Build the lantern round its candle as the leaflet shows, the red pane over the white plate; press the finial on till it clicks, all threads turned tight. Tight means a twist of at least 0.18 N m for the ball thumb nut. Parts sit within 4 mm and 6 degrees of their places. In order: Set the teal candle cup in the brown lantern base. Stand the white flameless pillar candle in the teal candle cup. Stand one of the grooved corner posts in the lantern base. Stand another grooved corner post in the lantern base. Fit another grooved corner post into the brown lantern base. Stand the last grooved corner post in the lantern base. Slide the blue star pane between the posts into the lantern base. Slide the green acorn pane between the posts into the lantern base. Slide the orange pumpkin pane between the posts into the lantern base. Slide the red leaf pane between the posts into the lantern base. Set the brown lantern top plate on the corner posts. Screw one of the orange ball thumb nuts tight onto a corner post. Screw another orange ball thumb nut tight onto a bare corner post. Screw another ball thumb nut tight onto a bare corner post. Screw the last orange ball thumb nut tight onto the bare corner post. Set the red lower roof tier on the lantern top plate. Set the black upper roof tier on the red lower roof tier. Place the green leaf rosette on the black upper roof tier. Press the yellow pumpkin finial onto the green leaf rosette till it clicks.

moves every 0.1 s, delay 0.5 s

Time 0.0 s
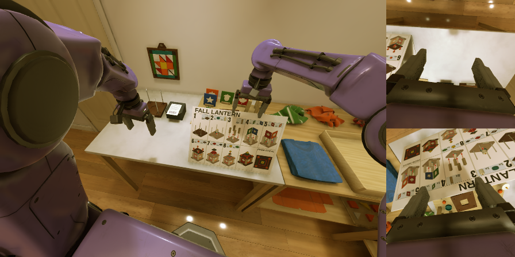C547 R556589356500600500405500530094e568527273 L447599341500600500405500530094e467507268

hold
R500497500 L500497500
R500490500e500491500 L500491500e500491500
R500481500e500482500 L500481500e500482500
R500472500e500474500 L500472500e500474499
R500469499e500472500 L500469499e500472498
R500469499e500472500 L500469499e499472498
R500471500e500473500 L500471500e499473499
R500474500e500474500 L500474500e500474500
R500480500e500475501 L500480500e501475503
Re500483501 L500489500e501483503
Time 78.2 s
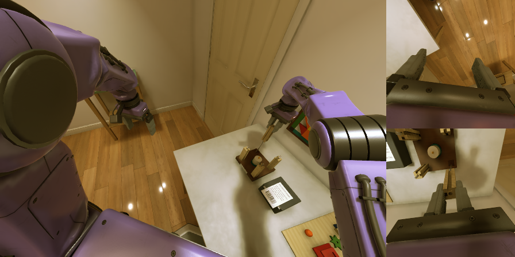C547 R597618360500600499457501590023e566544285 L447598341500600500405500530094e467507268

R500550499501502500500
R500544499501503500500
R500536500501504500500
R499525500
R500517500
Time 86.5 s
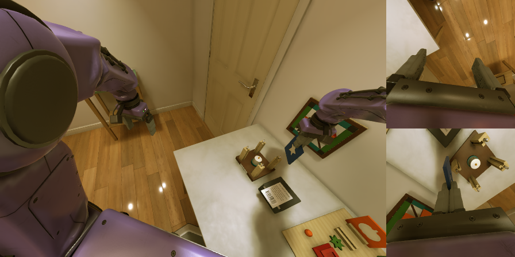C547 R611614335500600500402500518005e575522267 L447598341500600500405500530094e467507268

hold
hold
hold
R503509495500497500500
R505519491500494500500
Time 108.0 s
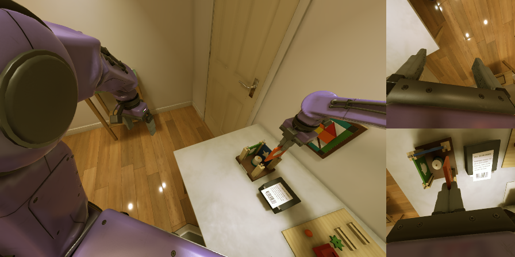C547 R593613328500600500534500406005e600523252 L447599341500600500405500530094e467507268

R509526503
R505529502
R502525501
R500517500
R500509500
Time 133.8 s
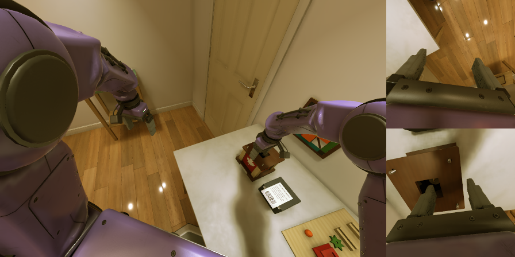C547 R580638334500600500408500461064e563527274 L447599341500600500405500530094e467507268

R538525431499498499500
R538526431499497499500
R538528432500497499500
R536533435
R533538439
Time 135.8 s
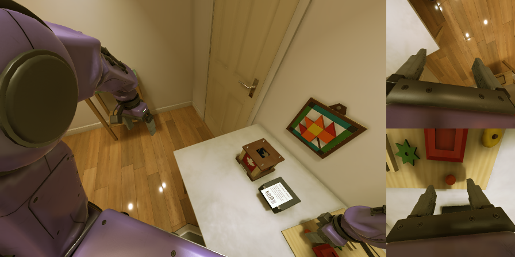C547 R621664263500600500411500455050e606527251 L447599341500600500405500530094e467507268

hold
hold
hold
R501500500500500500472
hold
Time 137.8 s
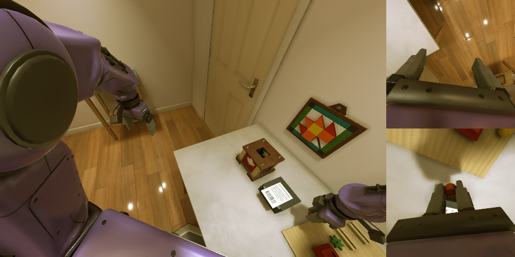C547 R617652278500600500435501424024e599521251 L447599341500600500405500530094e468507268

R483477572501451500500e505520522
R482480573501451501500
R482484574501450501500
R482488574501450500500
R483491574501450500500
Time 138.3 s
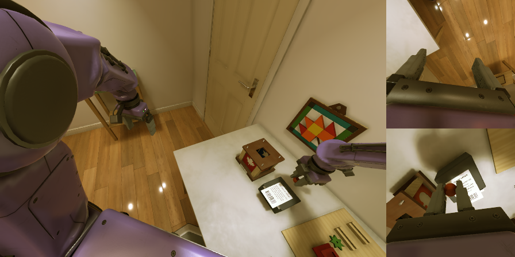C547 R610640308500600499501499400024e596521254 L447598341500600500405500530094e467507268

R483492571501452500500
R485494559501460500500
R488496545501470500500
R493498526501482500500
hold
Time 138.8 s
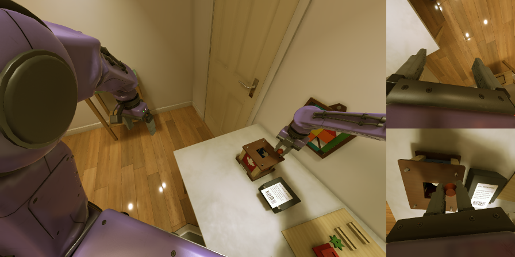C547 R603632339500600499569499427024e597533266 L447598341500600500405500530094e467507268

hold
hold
hold
hold
R500512500500498501500
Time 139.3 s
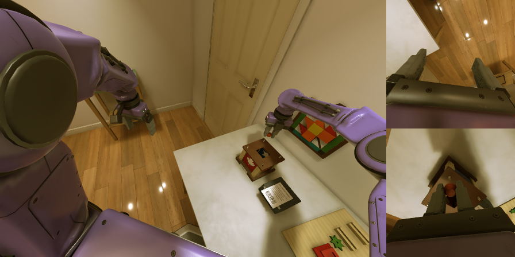C547 R598630359500600499594499467024e592550279 L447599341500600500405500530094e467507267

R500523500501495501500
R500529500
R500525500
R500520500
R500514500500504500500
R499509500500525500500
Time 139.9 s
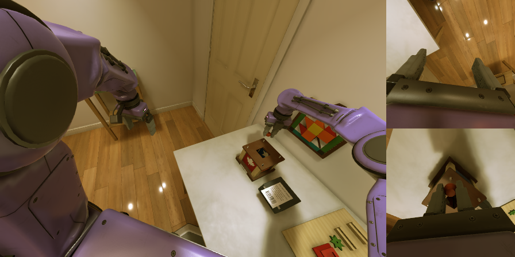C547 R598630360500600500595500469024e592551280 L447598341500600500405500530094e467507268

R500505500500549500500
R500501500500566500500
R500501500500573500500
R499501500499575500500
R499501500499575500500
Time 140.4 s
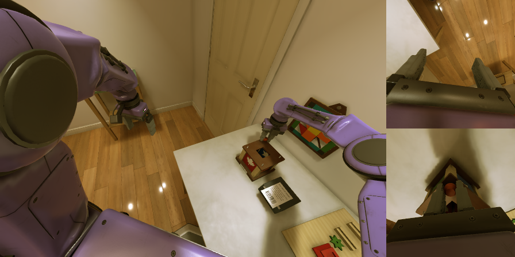C547 R598640360499600500596501472024e592556282 L447598341500600500405500530094e467507268

R499501500499575500500
R499501500499575500500
R499501500499576500500
R499501500499576500500
R499501500500576500500
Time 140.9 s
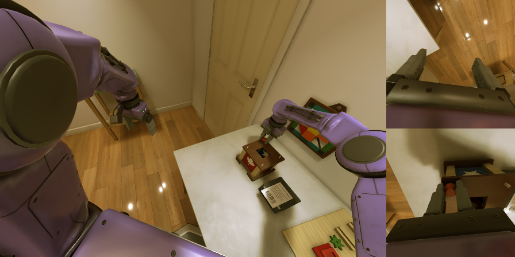C547 R598642360500600501539501408024e588554283 L447598341500600500405500530094e467507268

R499501500500575500500
R499501500500575500500
R499501499499575501500
R499501499500576501500
R499501499500576501500
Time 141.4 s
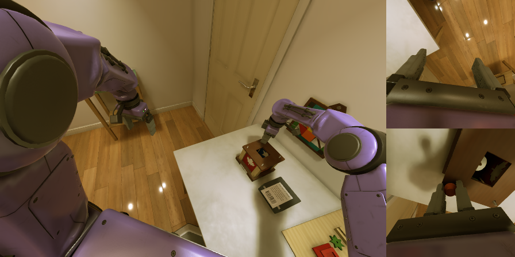C547 R597642360500600501434500425024e582553285 L447598341500600500405500530094e467507268

R499501500500575500500
R499501500499575500500
R499501500499575500500
R499501500500576500500
R499501501500576500500
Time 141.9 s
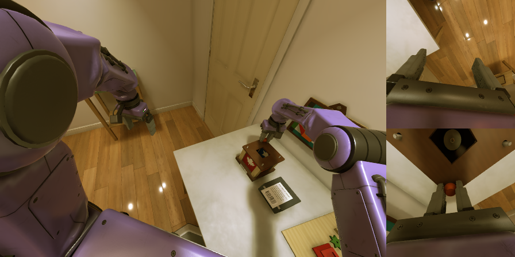C547 R597642360500600500403500526023e576553286 L447598341500600500405500530094e467507268

R499501501500575500500
R499501501500575500500
R499501501500571500500
R500501501500551500500
R500500501500527500500
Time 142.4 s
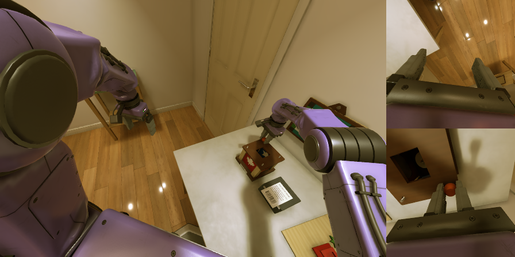C547 R598642360500600500471500596023e572554288 L447598341500600500405500530094e467507268

hold
hold
hold
hold
R499500501500475500513
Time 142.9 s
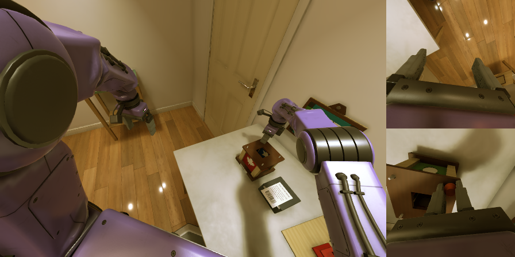C547 R598642360500600500575501566023e569555289 L447598341500600500405500530094e467507268

R499499501500450500500e501498499
R499499501500431500500
R500499500500425500500
R500499499500424500500
R500500499500424500500
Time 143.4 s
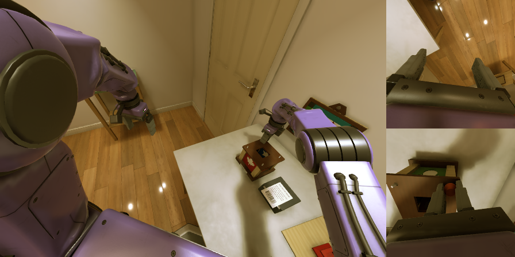C547 R598642360500600500580500560023e568555289 L447598341500600500405500530094e467507268

R500500500500425501500
R500500500500425501500
R500499501500425500500
R500499500500424500500
R500500500500424500500
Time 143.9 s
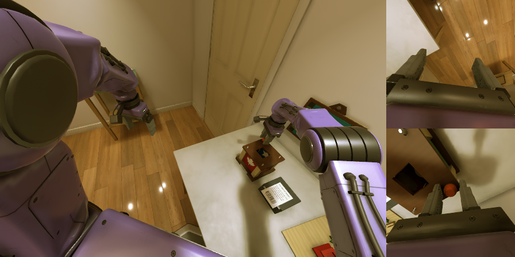C547 R597642360500600500493500600036e570554288 L447599341500600500405500530094e467507268

R500500500500424500500
R500500500500425500500
R500500500500425500500
R500500500500425500500
R500500500500424500500
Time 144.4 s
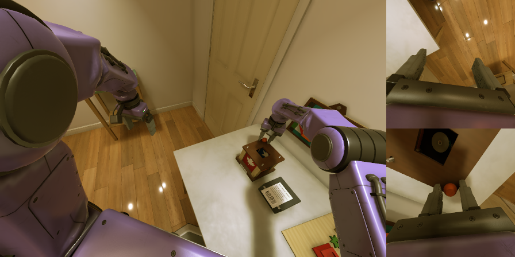C547 R597642360500600500407500537036e575553287 L447599341500600500405500530094e467507268

R500500500500424500500
R500500500500425500500
R500500500500425500500
R500500500500425500500
R500500500500424500500
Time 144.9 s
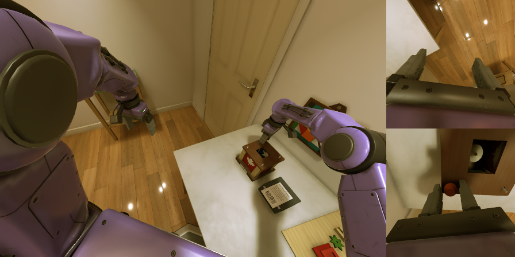C547 R597642360500600500426500433036e581553285 L447599341500600500405500530094e467507268

R500499500500425500500
R500499500500425500500
R500500499500429501500
R500500499500449501500
R500500500
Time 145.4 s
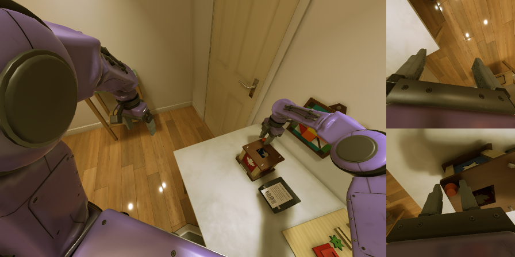C547 R597642360500600500528500404036e586555284 L447599341500600500405500530094e467507268

R500500500501491500500
hold
hold
hold
R500500500500502500477
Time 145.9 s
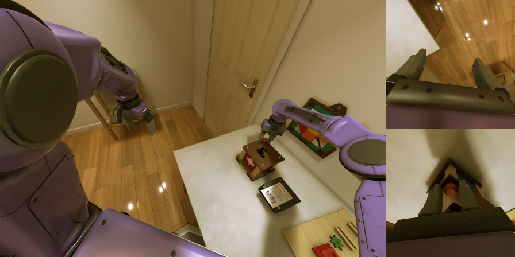C547 R597642360500600500594500466036e591557282 L447599341500600500405500530094e467507268

R500500500500507500500
R499500500500526500500
R499500500500548500500
R499500500500565500500
R499500500500572500500
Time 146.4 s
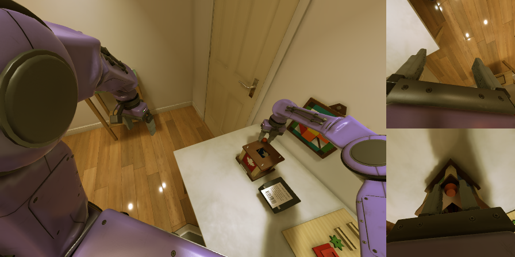C547 R597642360500600500596500473036e592557282 L447599341500600500405500530094e467507268

R500500500500574500500
R500500500500575500500
R500500500500576500500
R500500500500576500500
R500500500500575500500
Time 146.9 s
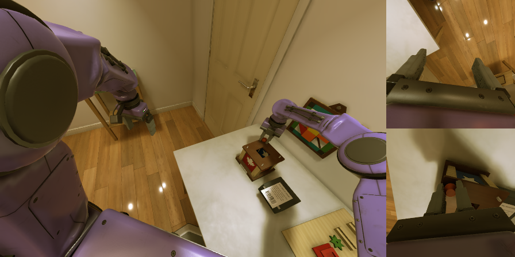C547 R597642360500600500575500433024e590556282 L447599341500600500405500530094e467507268

R500500500500575500500
R500500500500575500500
R500500500500576500500
R499500500500576500500
R499500500500575500500
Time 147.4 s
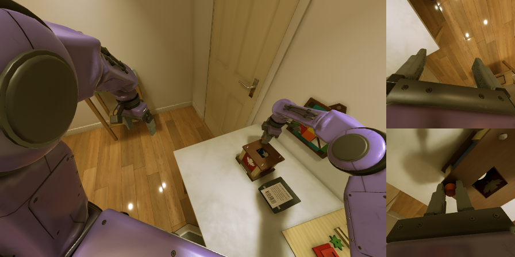C547 R597642360500600500463500407024e584553284 L447599341500600500405500530094e467507268

R499500500500575500500
R500500500500575501500
R500500500500576500500
R500500500500576500500
R500500500500576500500
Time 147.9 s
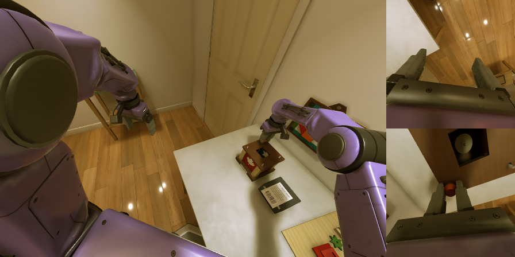C547 R597642360500600500400501493024e578553286 L447599341500600500405500530094e467507268

R500500500500575500500
R500500500500575500500
R500500500500575500500e487504503
R500500500500576500500
R500500500500572500500
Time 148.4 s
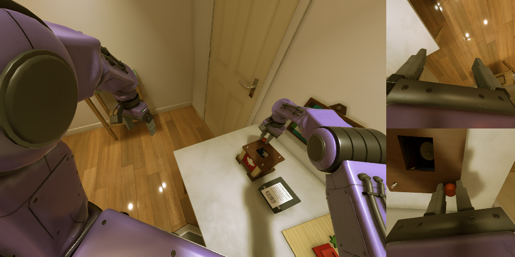C547 R597642360500600500450500587024e573553287 L447599341500600500405500530094e467507268

R500500500500551499500
hold
R500500500500509500500
R500500500500502500500
hold
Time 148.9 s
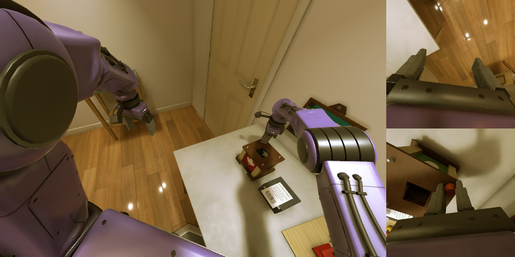C547 R597642360499600500556500583024e569555288 L447598341500600500405500530094e467507268

hold
R500500500500475500512
R499500500500450500500
R499500500500431500500
R500499500500426500500
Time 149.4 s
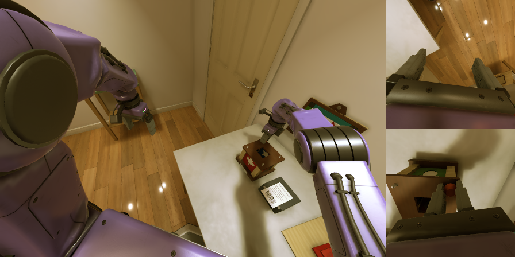C547 R597642360500600500581500559024e567555289 L447598341500600500405500530094e467507268

R500499500500425500500
R500500500500425500500
R500500500500424500500
R500500500500424500500
R500499500500424500500
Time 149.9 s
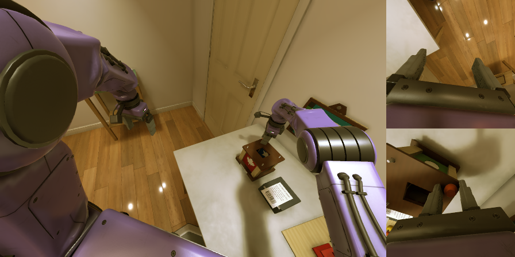C547 R597642360500600500537500593036e569555288 L447598341500600500405500530094e467507268

R500499500500425500500e508499498
R500500500500425500500
R500500499500425500500
R500500500500425500500
R500500500500424500500
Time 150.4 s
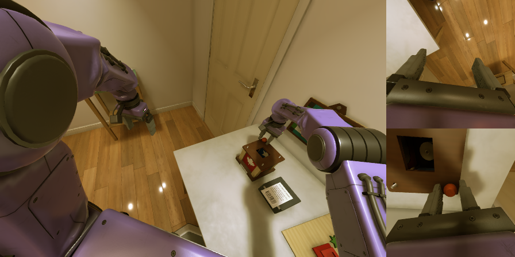C547 R597642360500600500432500573036e573553287 L447598341500600500405500530094e467507268

R500500500500424500500
R500500500500424500500
R500499500500425500500
R500500500500425500500
R500500500500425500500
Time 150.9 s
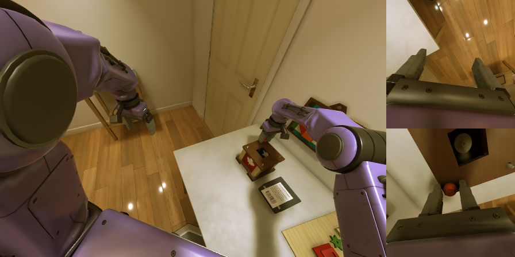C547 R597641360500600500404500471036e578552286 L447598341500600500405500530094e467507268

R500500500500425500500
R500500500500425500500
R500500500501425500500
R500500500501424500500
R500500499500428500500
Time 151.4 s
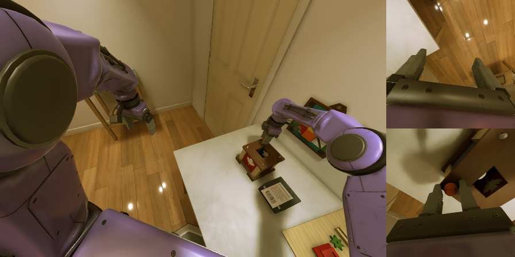C547 R597641360500600500484500401036e584554284 L447598341500600500405500530094e467507268

R500500499500449500500
R500500500
hold
hold
R500499500500500500500
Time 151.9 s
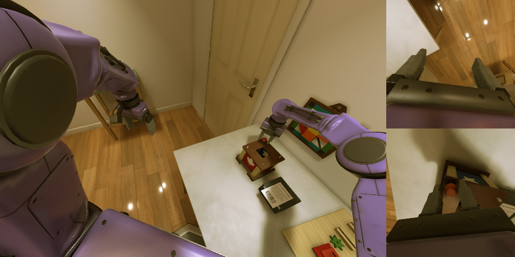C547 R597642360500600500582500443036e589556283 L447598341500600500405500530094e467507268

hold
R500500500500501500478
R500500500500502500500
R500500500500515500500
R500500500500537500500
R500500500500557500500
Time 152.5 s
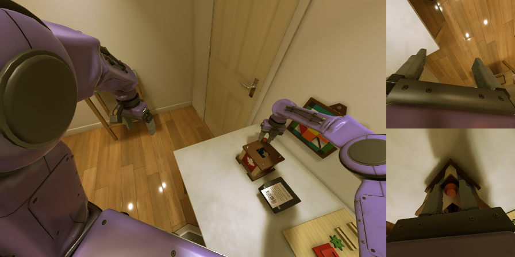C547 R597642360500600500596500473036e591557282 L447598341500600500405500530094e467507268

R500500500500569500500
R500500500500574500500
R499500500500575500500
R499500500500575500500
R499500500500575500500
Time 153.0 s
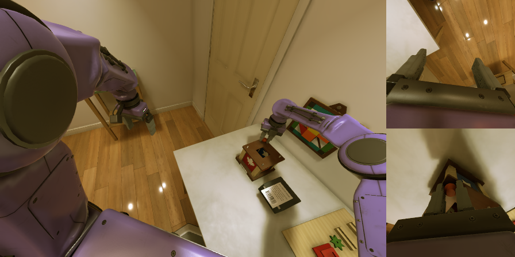C547 R597641360500600500587500450024e591556282 L447598341500600500405500530094e467507268

R500500500500576500500
R500500500500576500500
R500500500499576500500
R500500500499575500500
R500500500500575500500
